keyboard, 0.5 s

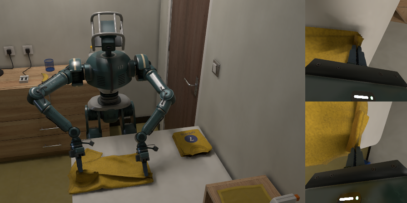R -358 1211 1267, 20 77 -60, 47 -62 -63, 3. L 3 1255 1294, 17 75 -63, 17 -66 -74, 3. Base. Camera 2077, 2 51 86, 100 -3 0

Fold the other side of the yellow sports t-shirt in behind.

R> a7 f42 w27 i1 q1 x3 L> a2 f11 w7 i1 x3
